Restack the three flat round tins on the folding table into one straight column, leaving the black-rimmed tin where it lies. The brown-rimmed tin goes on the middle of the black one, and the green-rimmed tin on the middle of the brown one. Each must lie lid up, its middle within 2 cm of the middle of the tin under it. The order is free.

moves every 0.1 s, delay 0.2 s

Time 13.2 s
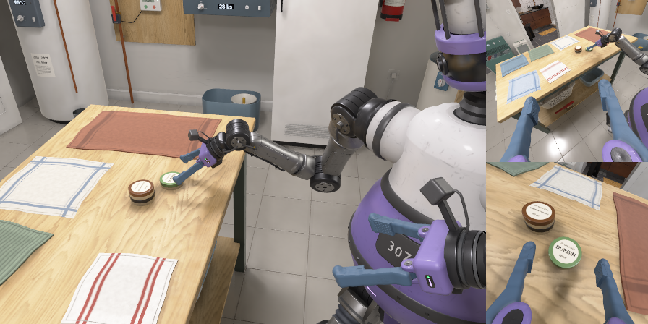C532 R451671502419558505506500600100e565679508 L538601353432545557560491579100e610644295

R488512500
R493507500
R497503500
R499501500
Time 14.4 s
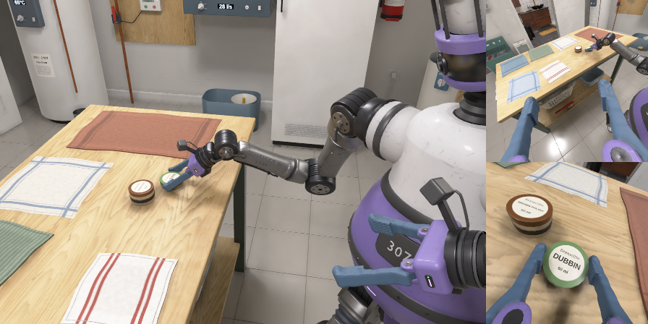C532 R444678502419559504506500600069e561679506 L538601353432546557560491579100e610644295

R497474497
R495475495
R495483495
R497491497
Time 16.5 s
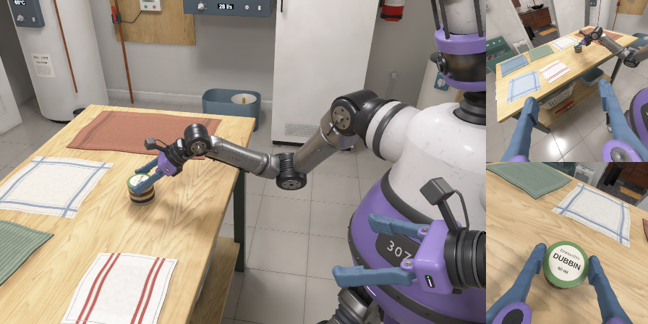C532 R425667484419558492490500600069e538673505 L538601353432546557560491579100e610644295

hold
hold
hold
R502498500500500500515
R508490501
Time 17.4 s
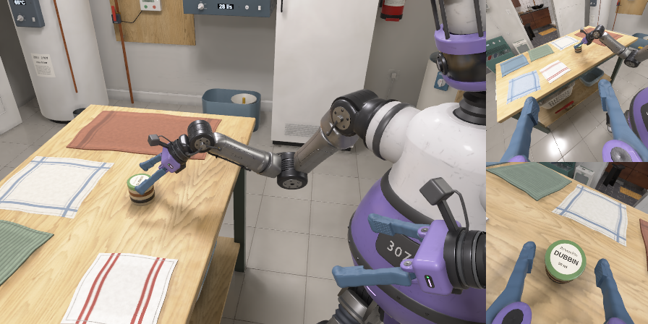C532 R429663484419558492490500600100e539673507 L538601353432546557560491579100e610644295

R527476503
R518485502
R510492501
R504496500
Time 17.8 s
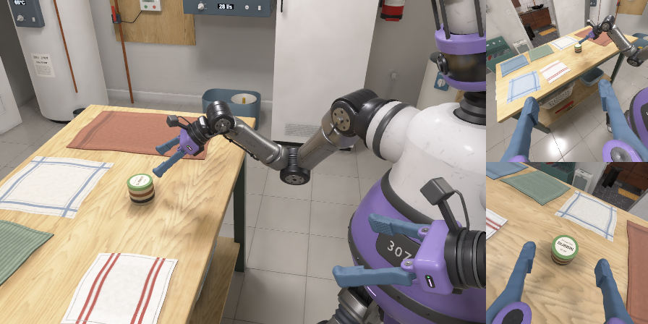C532 R442650485419558492490500600100e542672511 L538601353432545557560491579100e610644295

R501499500
hold
hold
hold
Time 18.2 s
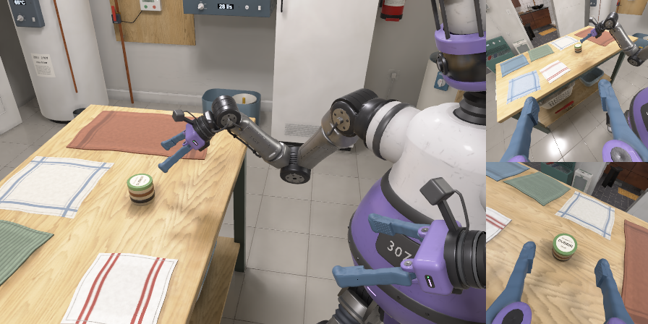C532 R445648486419558492490500600100e542672511 L538601353432546557560491579100e610644295

hold
hold
hold
hold
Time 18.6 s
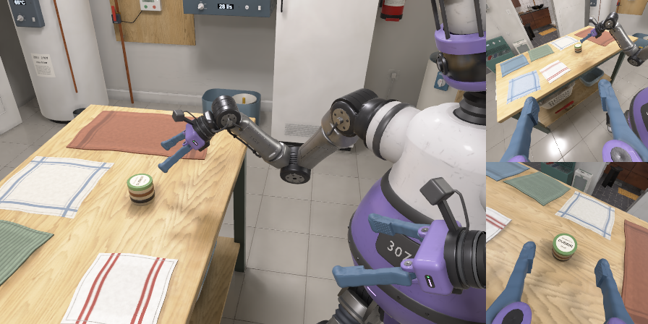C532 R445648486419558492490500600100e542672511 L538601353432546557560491579100e610644295

hold
hold
hold
hold
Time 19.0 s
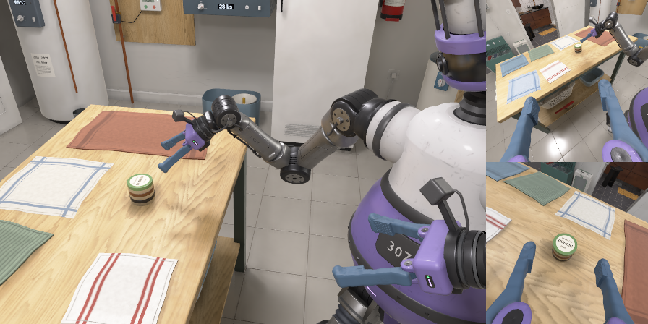C532 R445648486419558492490500600100e542672511 L538601353432546557560491579100e610644295

done
